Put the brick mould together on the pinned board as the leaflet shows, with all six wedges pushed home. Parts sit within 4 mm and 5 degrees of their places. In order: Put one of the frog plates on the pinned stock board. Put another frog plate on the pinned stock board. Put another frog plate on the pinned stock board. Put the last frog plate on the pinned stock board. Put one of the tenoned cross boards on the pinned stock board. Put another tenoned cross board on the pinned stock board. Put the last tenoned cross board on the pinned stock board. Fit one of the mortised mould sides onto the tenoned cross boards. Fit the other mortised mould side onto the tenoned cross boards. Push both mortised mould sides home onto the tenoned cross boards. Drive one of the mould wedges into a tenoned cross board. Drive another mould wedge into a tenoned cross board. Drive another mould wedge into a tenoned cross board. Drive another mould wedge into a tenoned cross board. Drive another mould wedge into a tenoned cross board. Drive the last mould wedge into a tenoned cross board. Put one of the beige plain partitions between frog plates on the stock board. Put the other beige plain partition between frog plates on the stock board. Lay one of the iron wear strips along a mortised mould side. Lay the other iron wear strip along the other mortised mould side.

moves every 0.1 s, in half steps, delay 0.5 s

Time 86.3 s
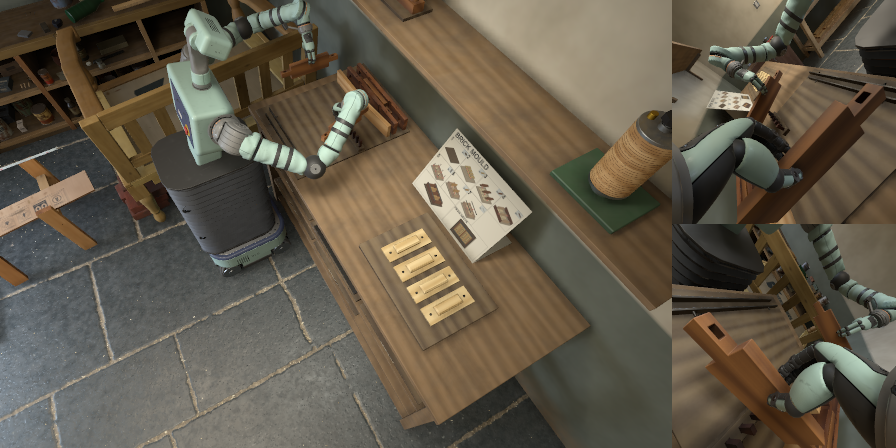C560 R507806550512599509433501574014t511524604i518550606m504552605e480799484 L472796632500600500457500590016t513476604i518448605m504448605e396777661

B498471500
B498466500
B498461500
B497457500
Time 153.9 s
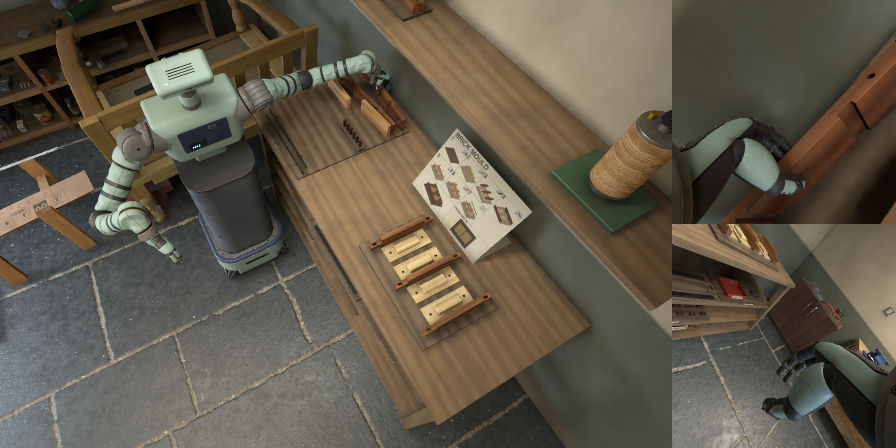C560 R362812398500600500575500433032t513517604i518562605m503562605e290813433 L557830623500600500408500461036t513485605i518436606m503436605e464803606

Li500507500m500505500
Lt500494500i500508500m500506500
Lt500495500i500508500m500506500
Lt500495500i500508500m500506500
Lt500500499i500503499m500506499
Lm500506500
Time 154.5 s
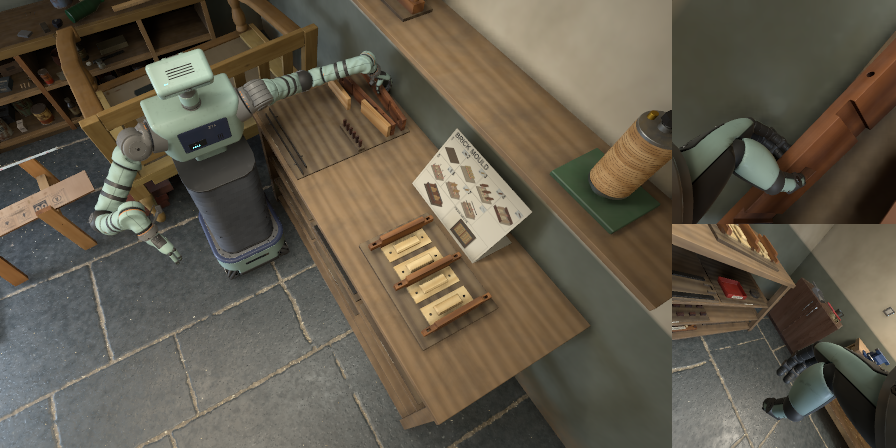C560 R362812398500600500575500433032t513517604i518562605m503562605e290813433 L557830623500600500408500461026t513480605i518442606m503440605e464803606

Lt500493498i500507498m500501499
Lt501486497i499510498m500501499
Lt501480495i499513496m500503498
Lt502478494i499514495m500505498
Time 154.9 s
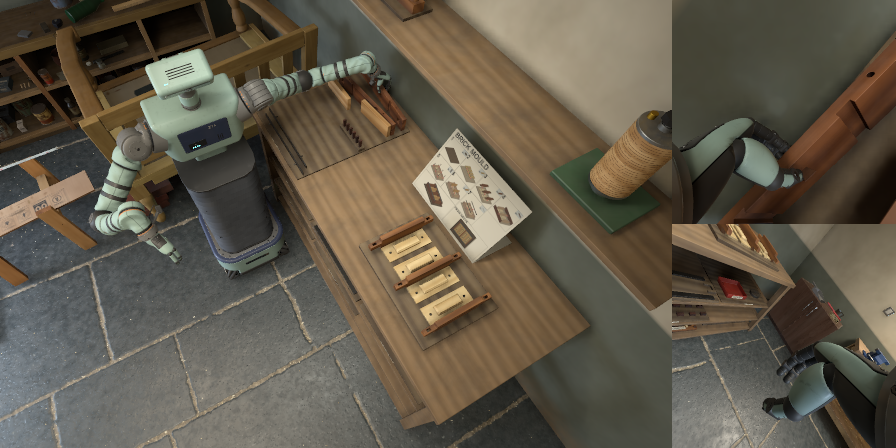C560 R362812398500600500575500433032t513517604i518562605m503562605e290813433 L557830623500600500408500461017t513477605i518448607m503447606e464803606

Lt502480494
hold
hold
L498464501
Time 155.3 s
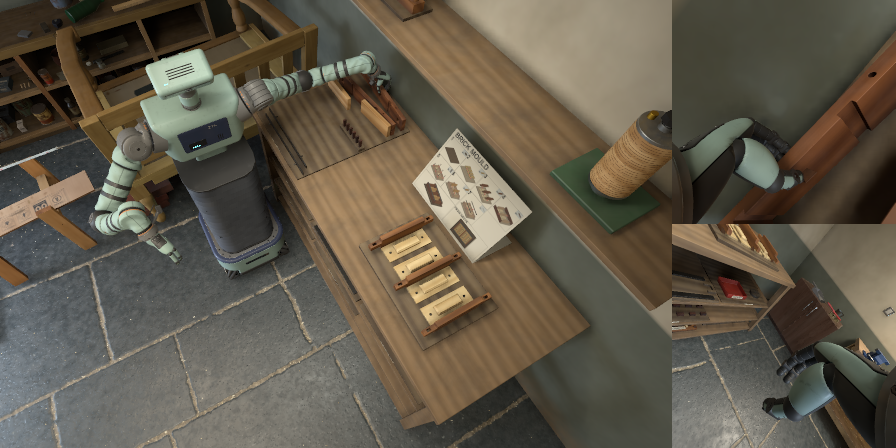C560 R362812398500600500575500433032t513517604i518562605m503562605e290813433 L557830623500600500408500461016t513477605i518449606m503448605e464803606

L498430501
L496398495
L490384484500508500500
L479410448500528500500
L471448411500548500500
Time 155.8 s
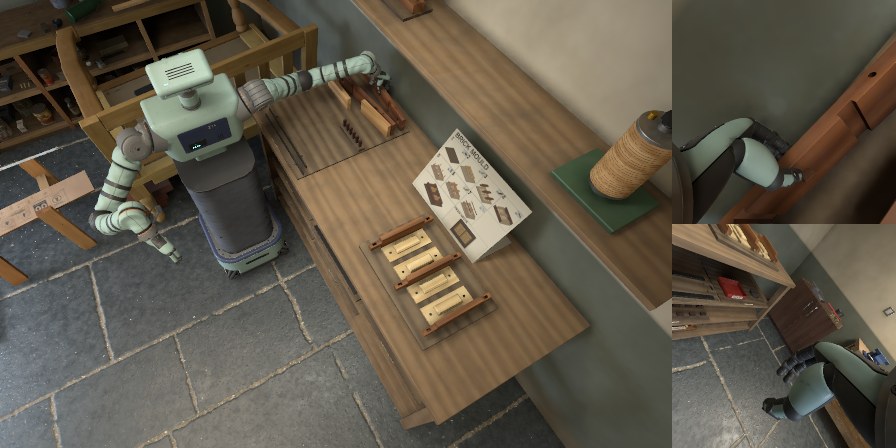C560 R362812398500600500575500433032t513517604i518562605m503562605e290813433 L557828623500600500408500460015t513476605i519449606m503448605e465802607

L466476391500558500500
L464490386498560501500
L461496384498562501500e495524493
L461496382498564501500
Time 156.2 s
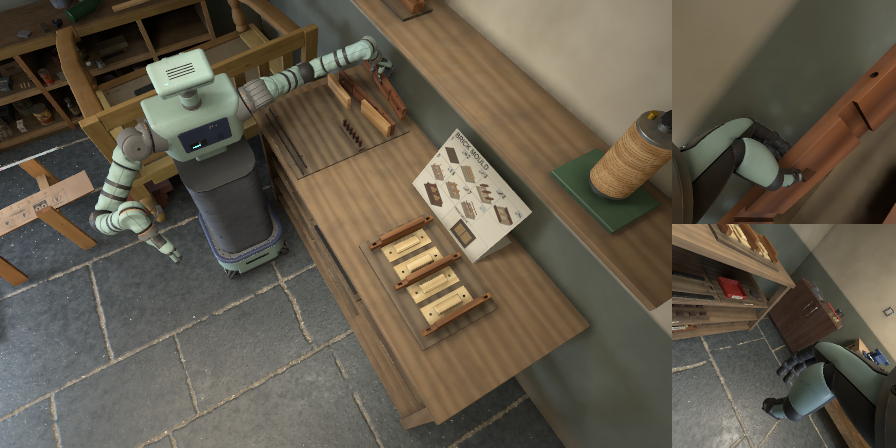C560 R362812398500600499575500433032t513517604i518562605m503562605e290813433 L556808617500600500405500469015t513476605i519449606m503448605e466794609

L463496382498564501500
L463496382498562501500
L463494382498562501500
L463494382499564503500e531504474
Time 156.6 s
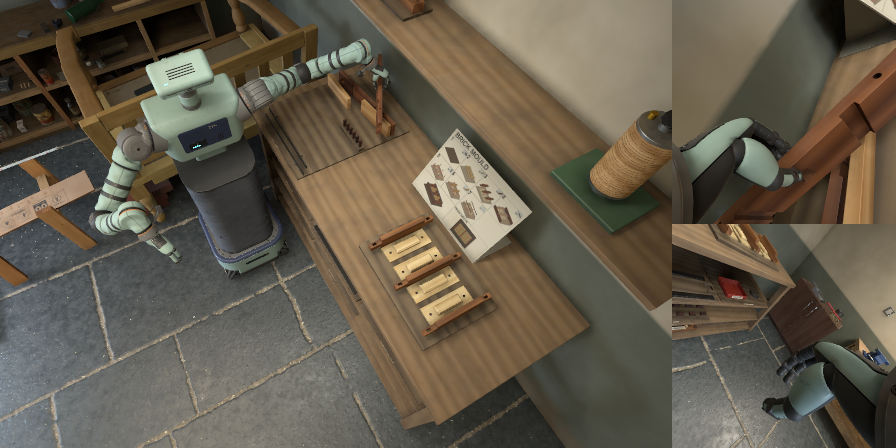C560 R362812398500600499575500433032t513517604i518562605m503562605e290813433 L549806593501600501401500513015t513476605i519449606m503448605e463798610

L461494382499564503500
L463494382498562501500
L463494384496562501500
L461492382496562501500
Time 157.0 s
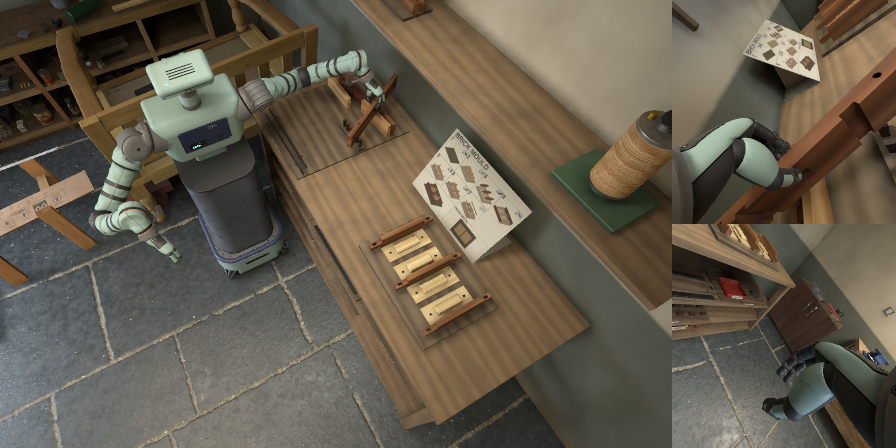C560 R362812398500600499575500433032t513517604i518562605m503562605e290813433 L541806567501600501418500557015t513476605i519449606m503448605e466799607

L461494382498562501500e553490447
L461494382498564501500e556490438
L463492382498564501500e556484431
L463492382498562501500
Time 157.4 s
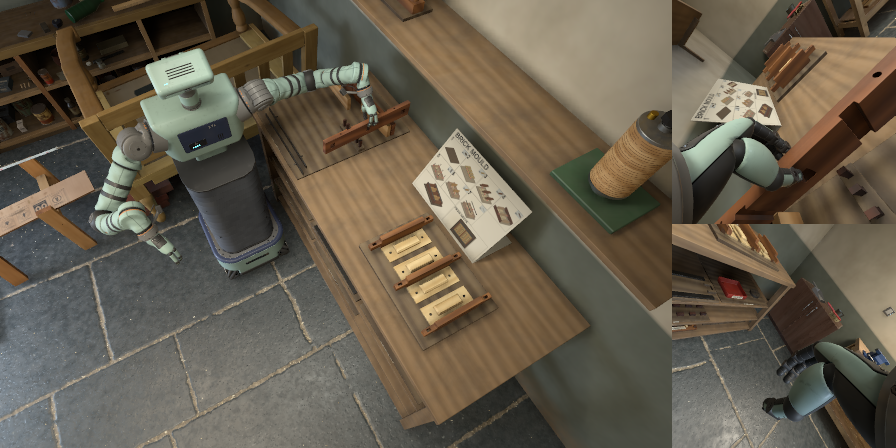C560 R362812398500600500575500433032t513517604i518562605m503562605e290813433 L534806541500600501453499588015t512476605i519449606m503448605e474798600

L461492382498562501500
L461492384496562499500
L461492384496562499500e544486389
L463492382498562501500e537494370
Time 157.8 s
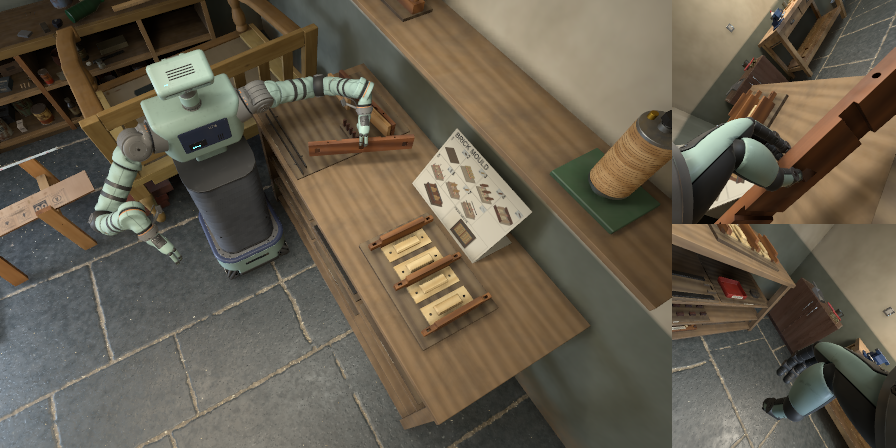C560 R362812397500600499575500433032t513517604i518562605m503562605e289813433 L526806516500600501498499600015t512476605i519449606m503448605e486795588

L463492382498560501500e525498362
L462492386497558499500
L464490398497554499500
L468490414497546499500
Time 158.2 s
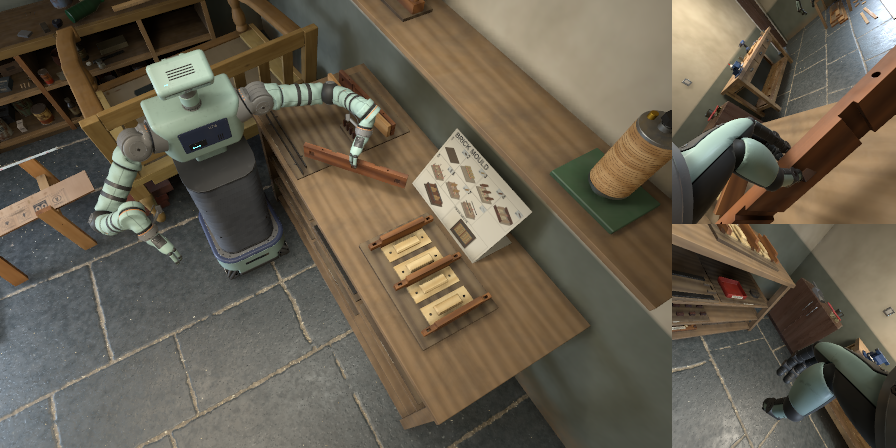C560 R362812398500600499575500433032t513517604i518562605m503562605e289813433 L518807490500600501544499590015t512476605i519449606m503448605e497790567

L474490433497536499500
L481490452497526499500
L489492476t504480493i498515494m501506497
hold
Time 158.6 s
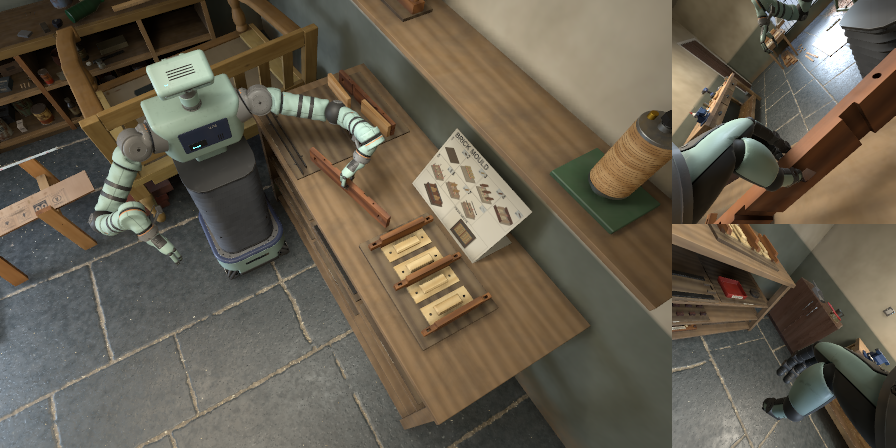C560 R362812397500600499575500433032t513517604i518562605m503562605e289813433 L511807466500600501578499563015t512476605i519449606m503448605e501788538

hold
hold
L496494501
L496494499500502500500
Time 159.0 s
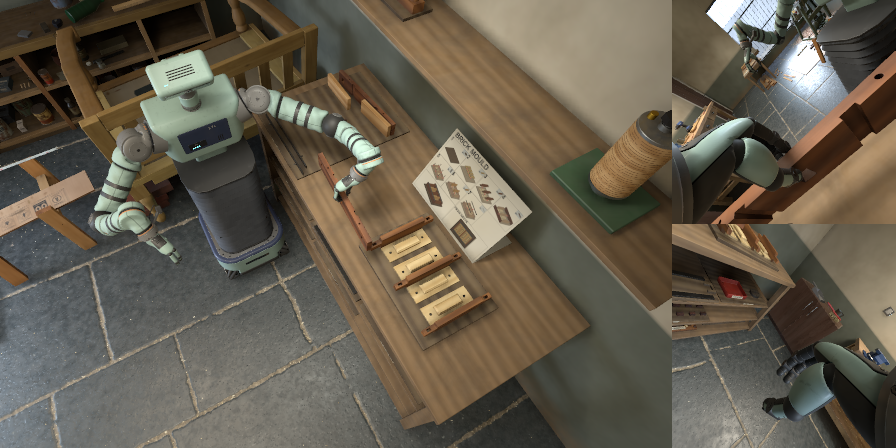C560 R361812397500600500575500433032t513517604i518562605m503562605e289813433 L508806455500600501589500546015t512476605i519450606m503448605e499786524

hold
hold
hold
hold
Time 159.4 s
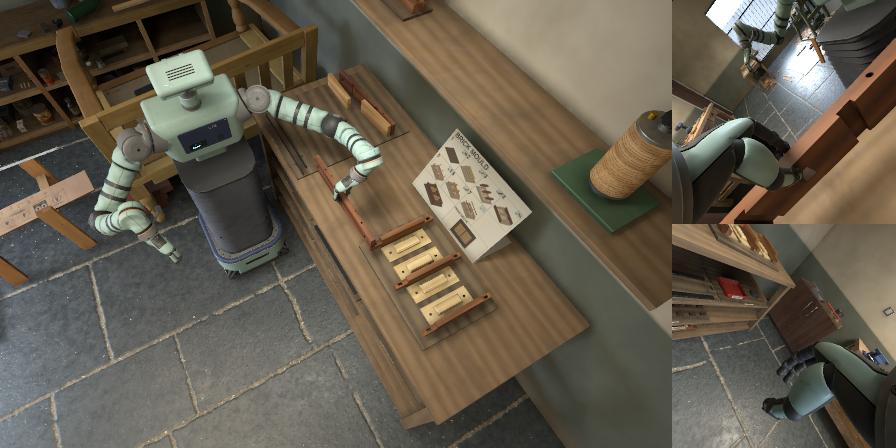C560 R362812398500600500575500433032t513517604i518562605m503562605e289813433 L508806455500600500589500546015t514476605i518449606m504449605e499786524

L499494504
hold
L497494503
L497494503
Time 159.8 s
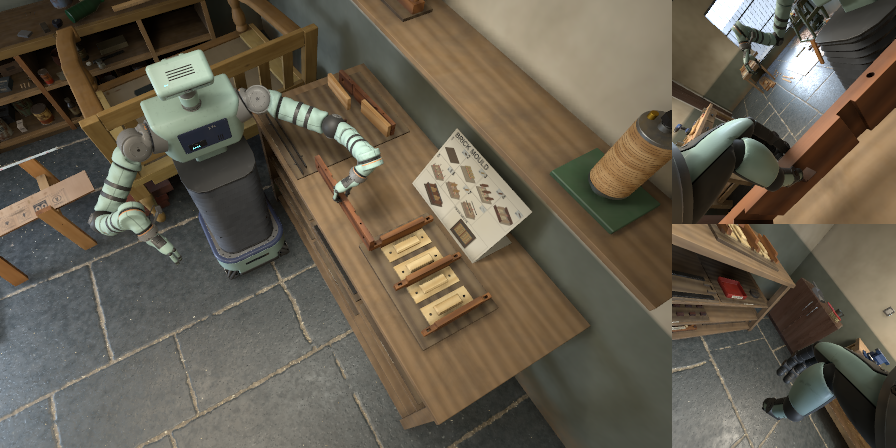C560 R362812397500600500575500433032t513517604i518562605m503562605e289813433 L508806455500600500589500546015t514476605i518449606m504449605e499786523

hold
Lt501480494m500504499
B502500500
B508500500
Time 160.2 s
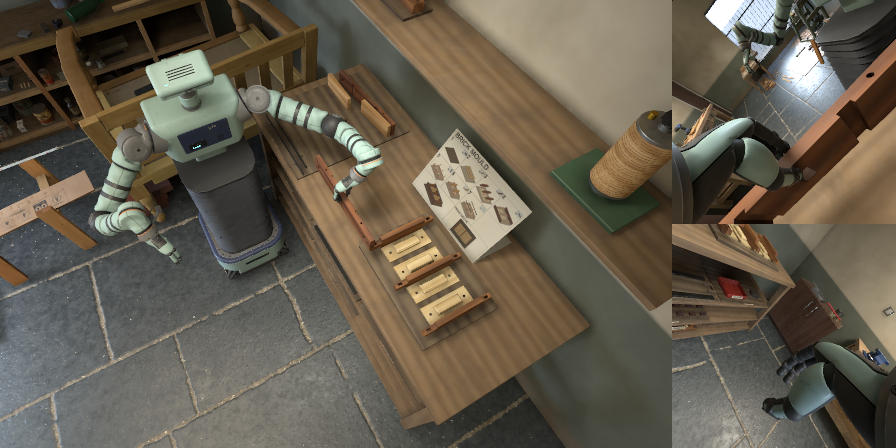C560 R362812397500600500575500433032t513517604i518562605m503562605e289813433 L508806455500600500589500546015t514476605i518449606m504449605e499786524

B518500500
B527500500
B535499500
B543499500
B550500500
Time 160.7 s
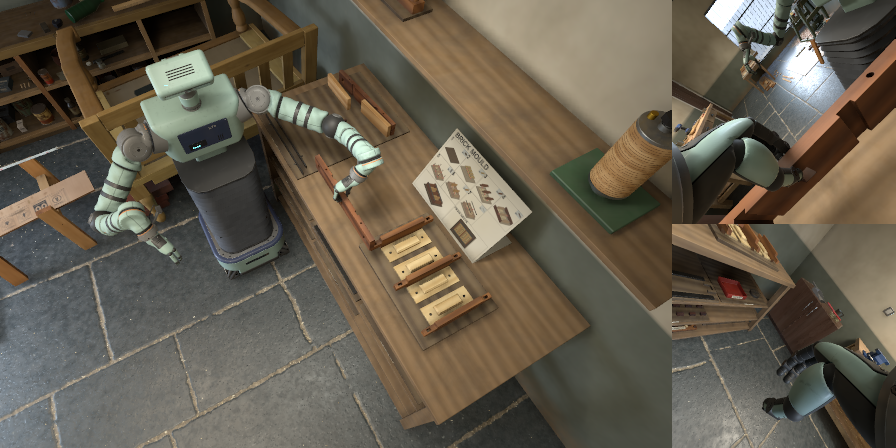C560 R362812397500600499575500433032t513517604i518562605m503562605e290813432 L508806455500600500589500546015t513476605i518449606m504448605e499786522

B554500500
B558499500
B561499500
B562499499
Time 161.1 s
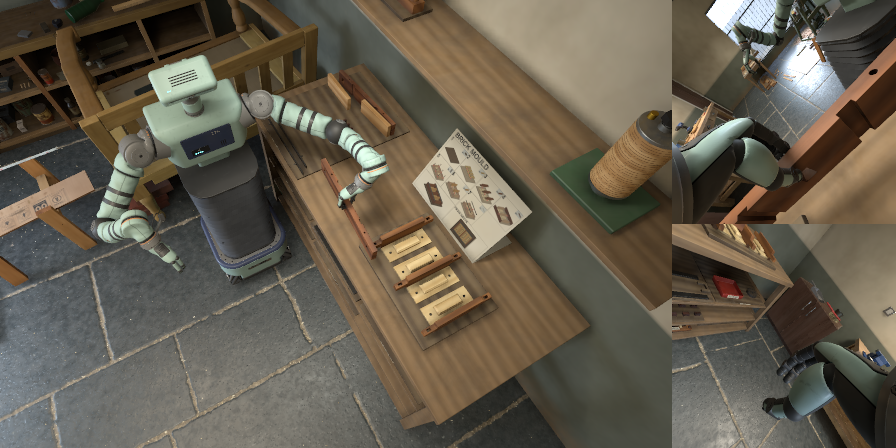C560 R368812385500600500575500433032t513517604i518562605m503562605e297813419 L514807443500600500589500546015t512476605i518449606m503448606e506786509

B562499499
B560500500
B557500500
B552499500
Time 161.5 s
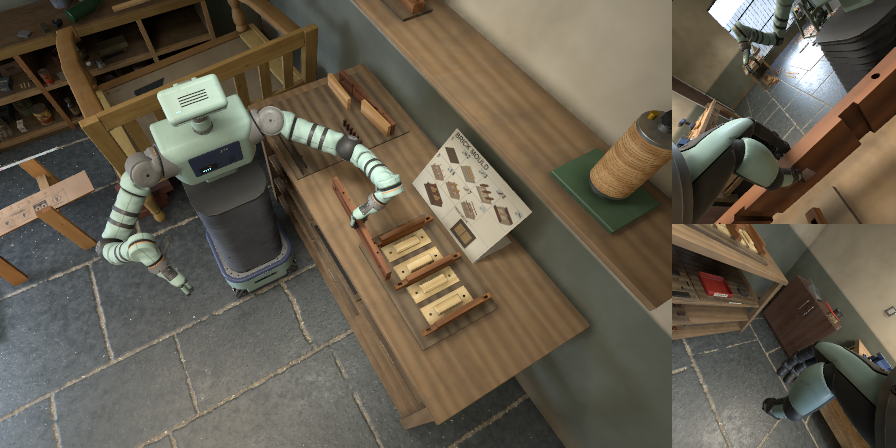C560 R379812364500600499575500433032t513517604i518562605m503562605e309813396 L526806421500600500589500546015t512476605i518449606m503448606e518786487

B546499500
Lt504480493m500506497 B539500500
B532500500
B523500500
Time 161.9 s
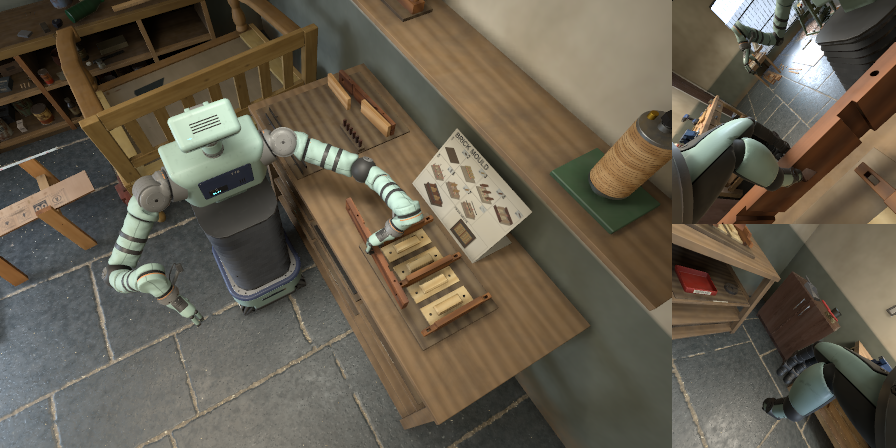C560 R392812339500600500575500433032t513517604i518562605m503562605e321813373 L538807397500600500589500546015t512476605i518449606m503448606e531786463

B514500500
hold
hold
hold
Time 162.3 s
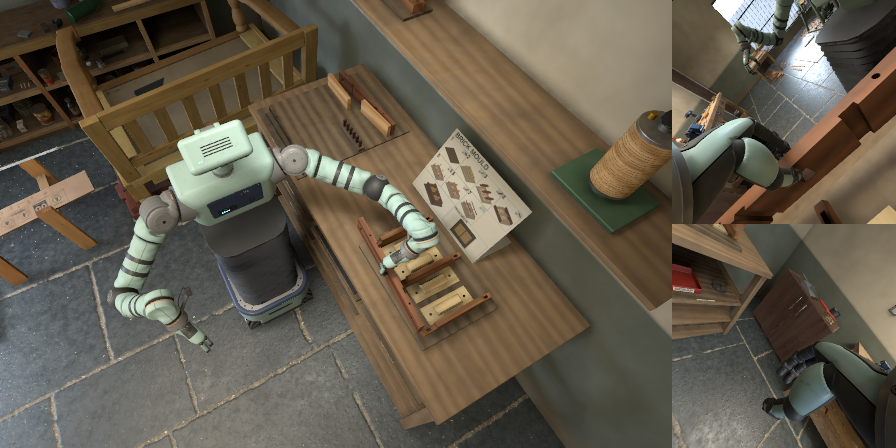C560 R401812322500600500574500433032t513517604i518562605m503562605e329813357 L547807379500600500589500545015t513476605i518449606m503448605e539786448

Lt501480493m501504498
hold
hold
hold
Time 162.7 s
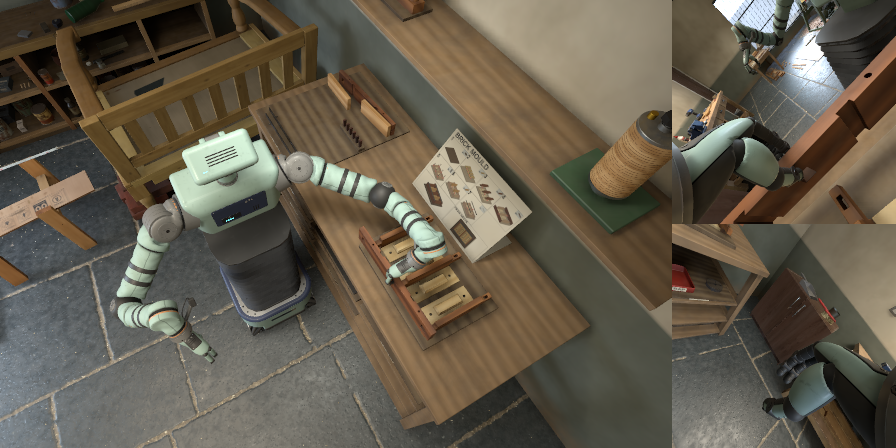C560 R403812318500600500574500433032t513517604i518562605m503562605e330813354 L550807375500600500589500545015t514476605i518449606m503449605e541786445

hold
hold
hold
L492510496498496501500
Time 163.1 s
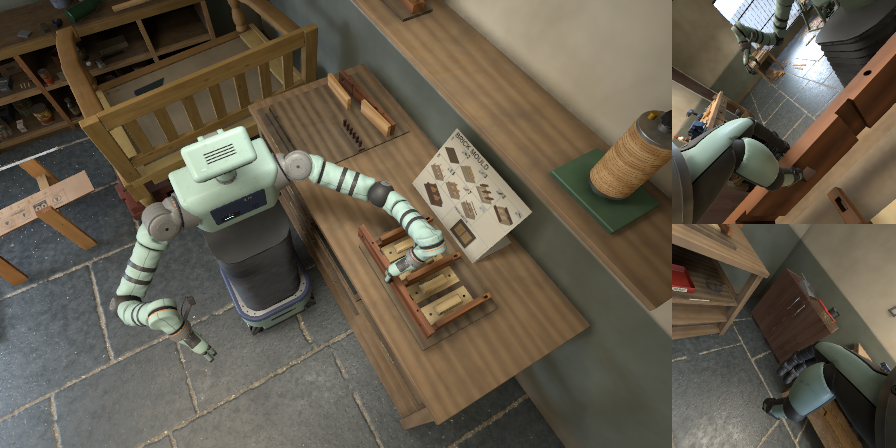C560 R403812318500600500574500433032t513517604i518562605m503562605e331813354 L550807375500600500589500546015t513476605i518449606m504448605e541786444

L488526491496492501500
L488528491496490501500
L489520493496492501500
L492508496
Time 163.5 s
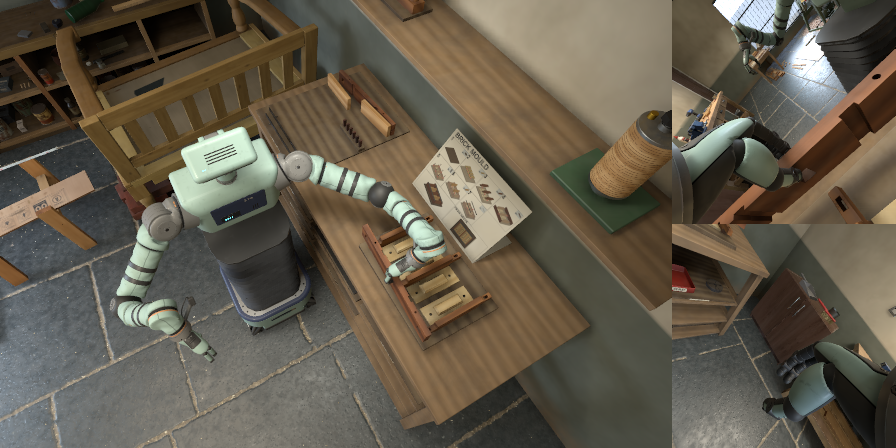C560 R403812318500600499574500433032t513517604i518562605m503562605e331813354 L549806376500600500589500545015t512476605i518449606m504448605e541786444

Lt504480494
hold
hold
hold
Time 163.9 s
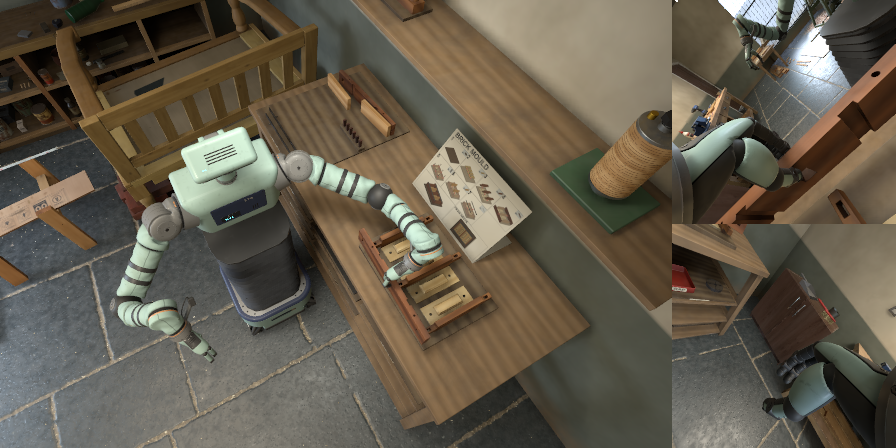C560 R403812318500600500574500433032t513517604i518562605m503562605e331813354 L548812373499600498586502550015t512476605i518449606m504448605e539792445

L499516503
L499538503503498501500
L501540504
L503534503501500502500
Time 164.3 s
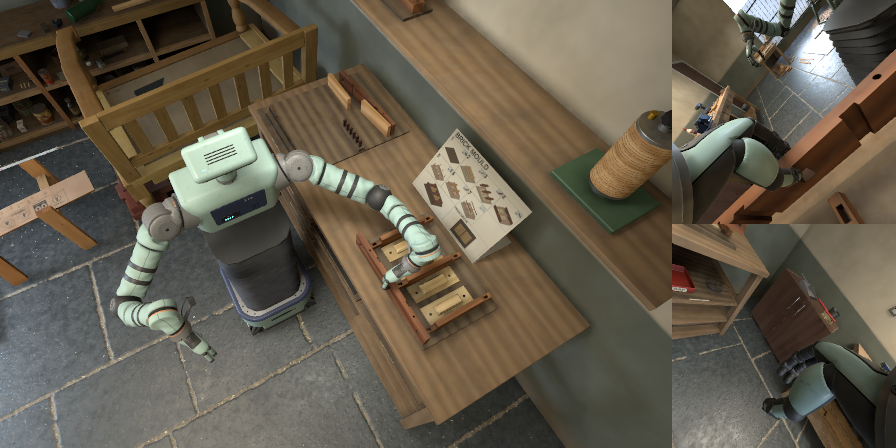C560 R403812318500600500574500433032t513517604i518562605m503562605e331813354 L547814373499600497586502551015t513476605i518449606m504448605e539792445

L504526505
L505520507
L501514504
L499510503
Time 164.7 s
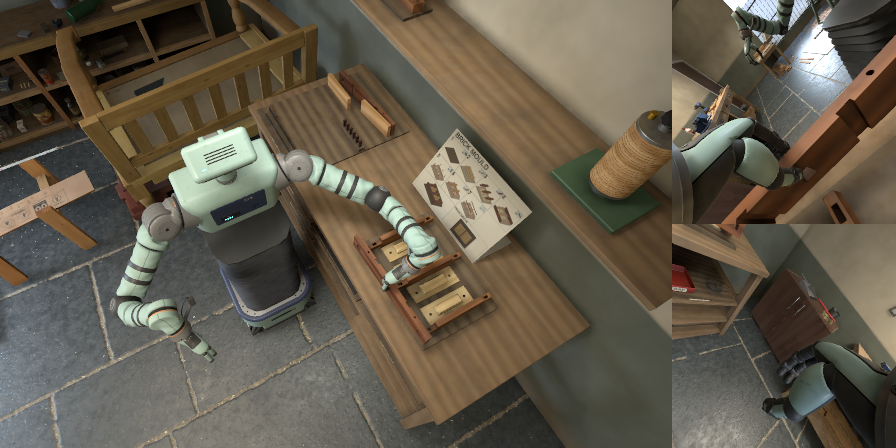C560 R403812318500600500574500433032t513517604i518562605m503562605e331813354 L548820373498600499585502552015t514476605i518449606m504448605e538796445

hold
hold
hold
hold
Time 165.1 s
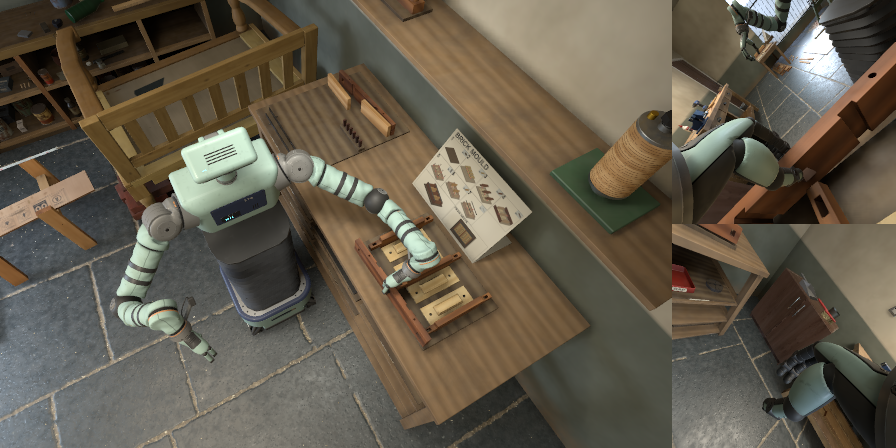C560 R403812318500600500574500433032t513517604i518562605m503562605e331813354 L549826374497600499586503552015t513476605i518449606m504448605e537799446

hold
L497494499
hold
L503494501
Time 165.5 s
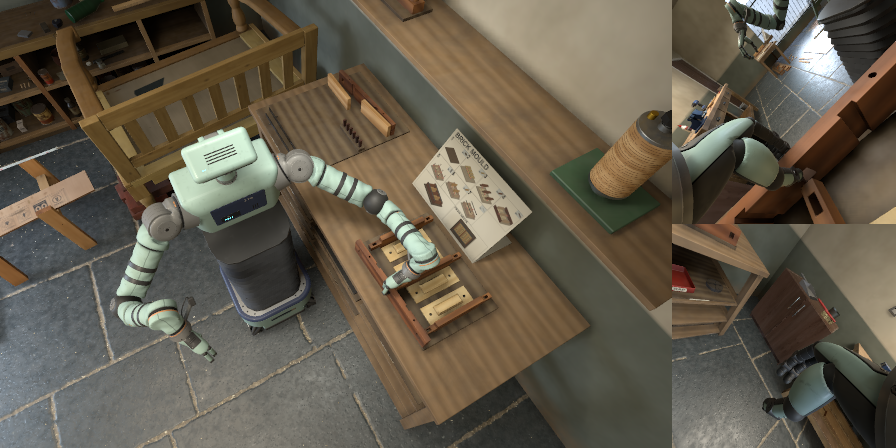C560 R403812318500600500574500433032t513517604i518562605m503562605e331813354 L549828374497600499586503552015t513476605i518449606m504448605e537799446

L506494504t502480493m499504499
L507494508
L508494510
L510494509
L509494507
L509494507
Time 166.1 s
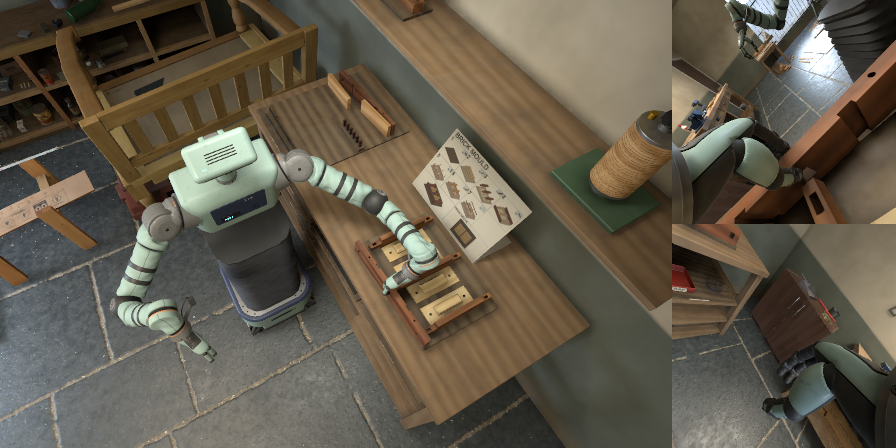C560 R403812318500600500574500433032t513517604i518562605m503562605e331813354 L550828373497600499586503552015t513476605i518449606m504448605e537799445

L509494507
L509494507
L509494507
hold
